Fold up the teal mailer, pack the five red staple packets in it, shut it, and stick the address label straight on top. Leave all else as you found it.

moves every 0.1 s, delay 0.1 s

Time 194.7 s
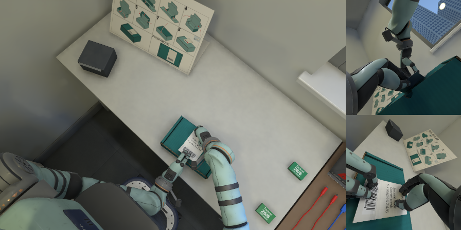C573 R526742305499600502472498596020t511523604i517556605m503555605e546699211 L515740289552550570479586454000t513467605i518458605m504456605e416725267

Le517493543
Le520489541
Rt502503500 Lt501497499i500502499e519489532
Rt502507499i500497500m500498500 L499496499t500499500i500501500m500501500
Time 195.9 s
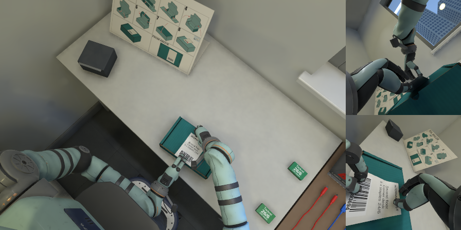C573 R526742306499600502472498596020t515523604i518555605m503555605e546699211 L510737283552550569479586453013t514476605i518450606m504449605e420722281

Ri500501501 Lt499500499
Rt497499500 L499499499
Rt497499500i500499500m500499500
Rm500499500 L500500500t499499500
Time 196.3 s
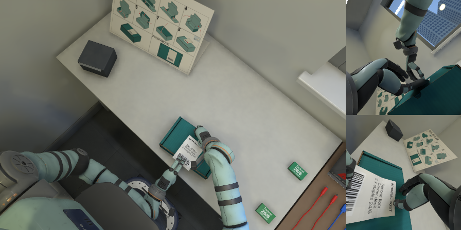C573 R526742305499600502472498596022t513521605i518556606m503556605e546699211 L509736282552550569479586454015t513476604i518448606m504448605e419722281

L500504501500499500500t499498500
Rt497500500 L501507501t500501500i500506500m500505500
Rt497501500 L501505501499499500500
Ri500499499 Li500507500m500505500
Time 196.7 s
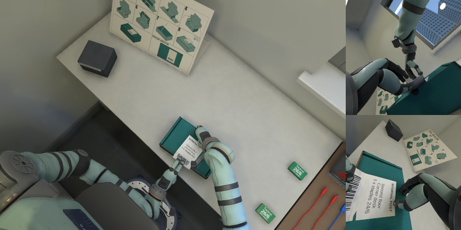C573 R526742305499600502472498596021t513522604i518556606m503556605e546699211 L509739282551550570480586453010t512475604i518452606m504452605e420722280

Li500507499m500505500
Li500505499
Ri500501500 Lt501497500i500503498m500500499
Li500501499m500499499
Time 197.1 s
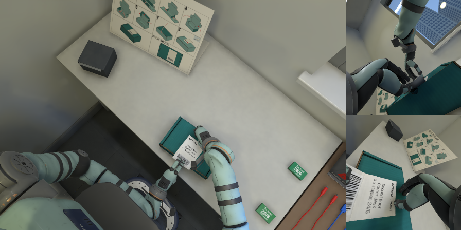C573 R526742305499600502472498596020t513522604i518555605m503556605e546699211 L509739282551550570480586453005t512475604i518458605m504456605e420722280

Rt497501500 Lt501496500i500501500m500500499
Li500501500
Lm500501500
Lt500499500i500502500m500501500
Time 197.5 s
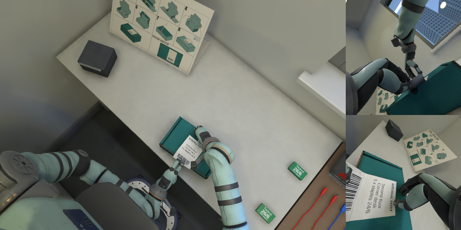C573 R526742305499600502472498596021t513523605i518556605m503555605e546699211 L509739282551550570480586453001t513471604i518460604m504456604e420722280

L500499500t500499500m500501500
hold
Rt497501500 Lt500498500m500502500
Rm500501500 Li500502500
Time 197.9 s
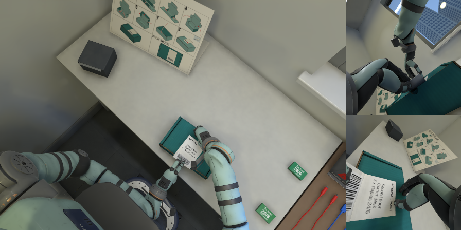C573 R526742305499600501472498596021t513523605i518556605m503555605e546699211 L509739283551550570480586453000t512471604i518460605m504457605e420722280

hold
Rt498502500 Lt502497500i500503499m500502500
R501498500m500499500
R502492499m500499500 L501499500t502496499m500502499
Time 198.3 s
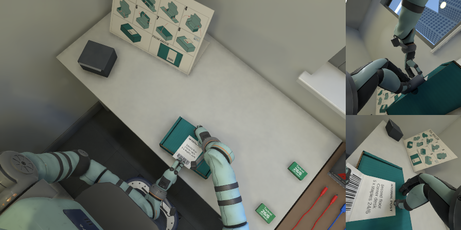C573 R526742305499600501472499596020t512523605i518556605m503556605e546699211 L509739283551550570480586453000t512471604i518461604m504458605e420722280

R511481496 L501495502502500499500m500502499
R521472492501498500500t501499500 L501489503503500498500
R518478493t502499500 L503485504505500496500
R507490496 L505483507507500495500
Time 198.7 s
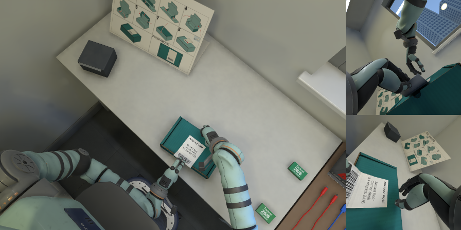C573 R533734303499600502470497595019t512524605i518556605m503555605e551694209 L511735284552546572483588456000t513471604i518461605m504458605e421722281

L506483509507500494500i499503499
L506485511507500494500
L504490507505500496500
L501494502
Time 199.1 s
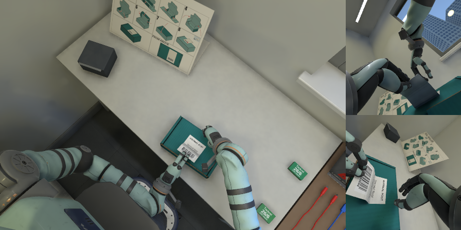C573 R533734303499600502470498595020t513523605i518556605m503555605e552694208 L513729288555535576489593465000t513471604i518461604m504459605e423721283

hold
hold
hold
hold
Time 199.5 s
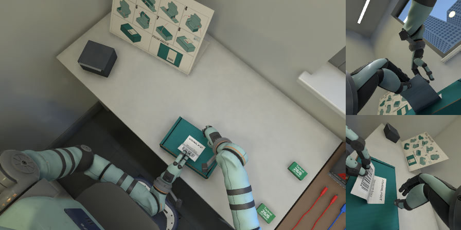C573 R533733303499600502470498595020t513523605i518556605m503555605e552694208 L513729288555534576490593465000t513471604i518461604m504459605e423721283

L499499499
hold
hold
R500504482
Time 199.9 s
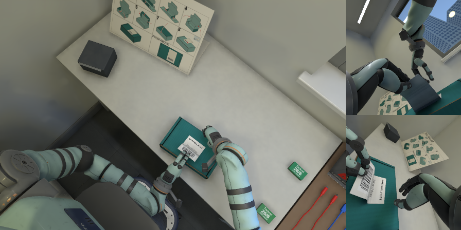C573 R533733303499600502470498595020t513523605i518556605m503555605e552694208 L513729288555535576490593465000t513471604i518461604m504459605e423721283

R500509466500499500500
R499513463
R498515470500499500500
R497516482
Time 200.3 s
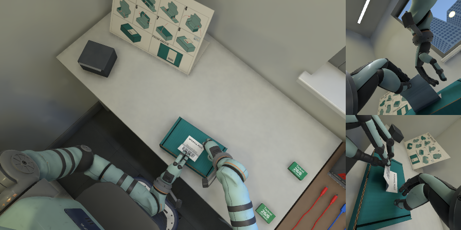C573 R533739289499600503469497595020t513523605i518556605m503555605e553698195 L513729288555534576489593465000t513471604i518461604m504459605e423721283

R497516493
R498509499499500500500e494507500
R499503500e496504501
hold
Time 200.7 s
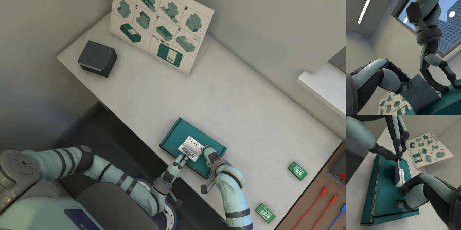C573 R533743287499600502469498595020t512523604i518556605m503555605e552700193 L513729288556534576490593465000t513471604i518461604m504459605e423721283

Rm500501500
L499499500500500501500t502493498
L500497500496499503500t502489497i499505498m500503499e501500502
Rt501499500m500501501 L501496501492498505500i499506498
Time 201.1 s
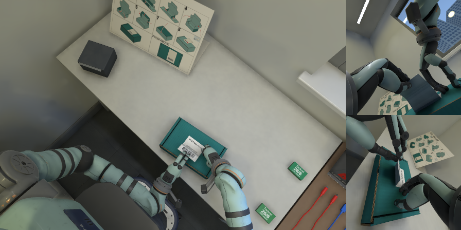C573 R533743287499600502469498595020t512523604i518556605m503555605e552700193 L514729288554538575488592463000t513471604i517461604m504459605e423721283

L501493501490499507500t503489496
L500490501488500509500i500506497m500504498
L500489500488500509500t503489496
Rt501501500i500501500m500501501 L499488500489500508500
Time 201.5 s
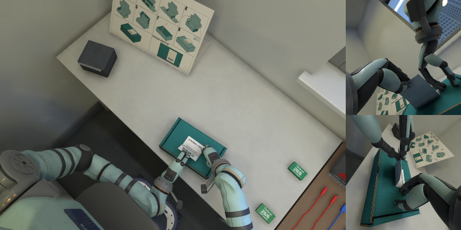C573 R533743288499600502469498595020t513523604i518556605m503555605e552700193 L514726288548556568477582448000t514469603i518461604m503459605e422721283

Rt501505499i500498500m500499500 L499490501491500506500
Rt501508498i500496499m500498499 L500491501493500505500e503499500
L500494501496500503500
Rm500498500
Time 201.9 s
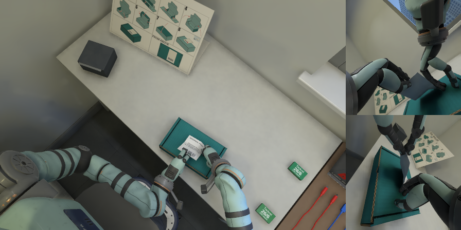C573 R533743287499600502469498595015t513526603i518553604m503554604e552700193 L514723288543567561471574439000t514469603i519461604m503459605e423721283

hold
Rt500503500
Rt500500501i500501501m500501501 L499498499
Rt500499501i500502501 L500494499499499500500t501491497i498508497
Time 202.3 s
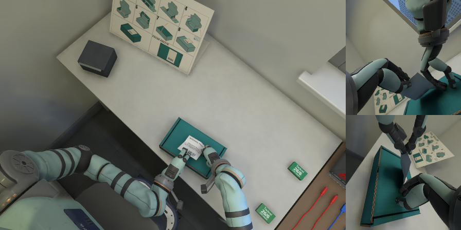C573 R533743288499600502469498595010t514530603i518552604m503552604e551700193 L514723288543567561471574439000t514469603i519461604m503459605e423721283

Rt499497501m500502501 L500491499500498500500
L500489501503498498500
R500501500t499495501i500502501m500502501 L501490502505499496500
R503495500500499500500i500503501 L501493502508500494500
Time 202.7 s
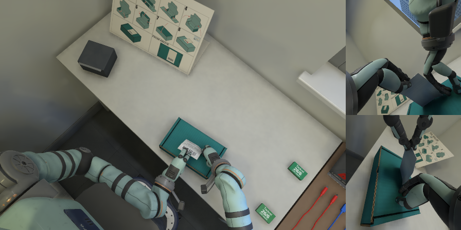C573 R533743287499600502469498595010t513530603i518552604m503553604e551700193 L514719289543563564474577441000t514470604i518461604m503460605e424721282

R507488501500498500500m500503501 L501496503510500493500
R513484503t500496501i500502501 L502501504512500492500
R517484503 L502505503513501491500
R511489502i500501500 L501508502513500491500
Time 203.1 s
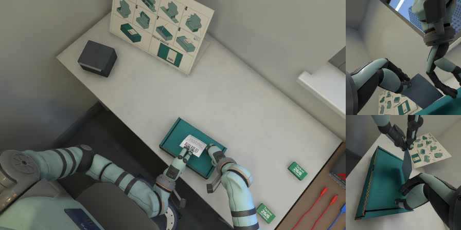C573 R539738289499600502467498595019t513524604i518555606m503555605e555696194 L516719291550546573484588456000t514470604i518462604m503460605e424721284

L500509501511500492500
L499508501508500495500
L499506500505500497500e504498503
L499503500
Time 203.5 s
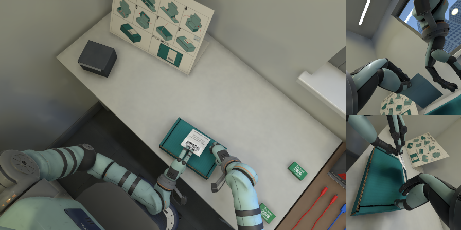C573 R539737289499600502468498595020t513523605i518556605m503555605e555696194 L516723291553531579492594468000t514470604i518462604m503460605e426720284

hold
hold
hold
L499506499
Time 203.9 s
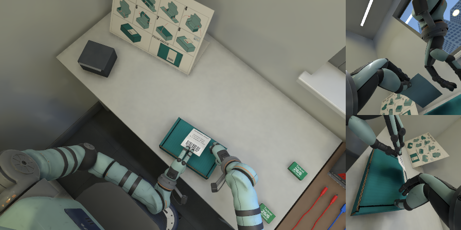C573 R539737289499600502468498595020t513523605i518556605m503555605e555696194 L516723291553531579492594468000t514470604i518462604m503460605e426720285

L499513499
L498515499498500501500
R499499501 L498516498496500502500
R493498509 L496517496495500503500t500489496i498506497
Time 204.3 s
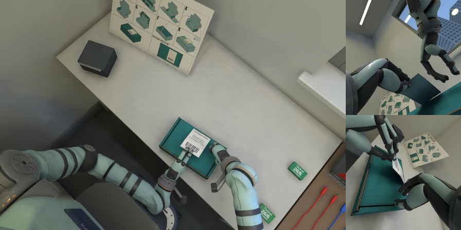C573 R539737289499600502468498595020t513523605i518556605m503555605e555696194 L516730291553534578491593465000t514470604i518462604m503460605e426721283

R487496517 L495518494493500505500
R485496521 L495516494492500505500
R485496522500500499500 L496514495493500505500t501489497i500505498e499500499
R485496521 L497510497494500504500
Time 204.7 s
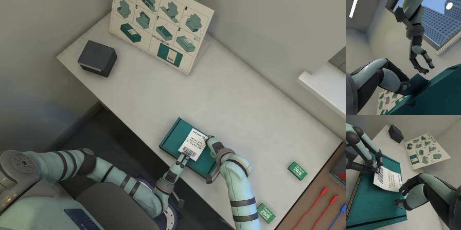C573 R534736297499600502468498595020t513523605i518556605m503555605e553696203 L514738288550545574484588456000t512469604i516461604m503460605e425721281

R486496519 L498507498495500503500
R491497511 L498504499
hold
hold
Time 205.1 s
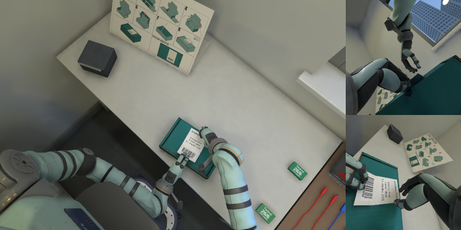C573 R530736303500600502467498595020t513523605i518556605m503555605e551695209 L514741288549550572482586452000t513469604i517461604m503460605e425721281

hold
L500494500503501499500
L500490501505502498500
L500490501506503498500
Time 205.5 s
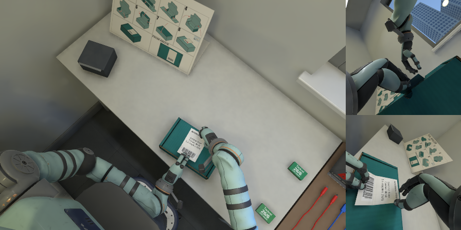C573 R530736303500600502467498595020t513523605i518556605m503555605e551695209 L514739288550547573482588456000t513469604i517461604m503460605e425721282

L500492500505504499500
L499495499503504501500
L499499499500503502500
L499503499498502503500
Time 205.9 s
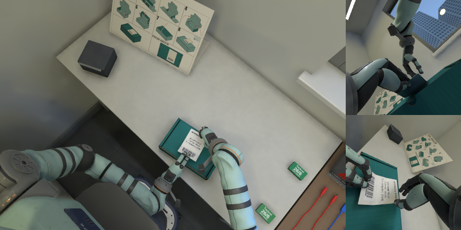C573 R530736303500600502467498595020t513523605i518556605m503555605e551695209 L514737288554544572479589460000t513469604i517461605m503460605e424721284

L498506498496501503500
L498506497496500503500
L498504498497500502500
L498502499
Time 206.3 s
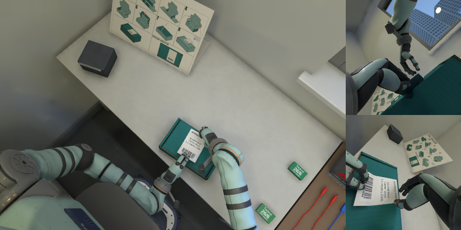C573 R530736303500600502467498595020t513523605i518556605m503555605e551695209 L514740287552550569475586456000t513469604i517461604m503460605e423721284

hold
hold
hold
R504500482
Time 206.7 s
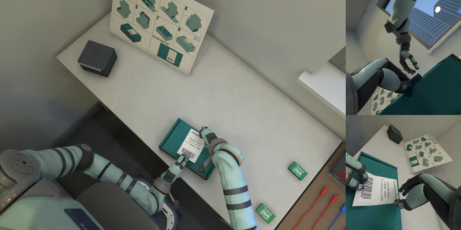C573 R530736303500600502467498595020t513523605i518556605m503555605e551695209 L514741287552550569475586456000t513469604i517461604m503460605e423721284

R507502464
R506507461
R503512467
R500515480
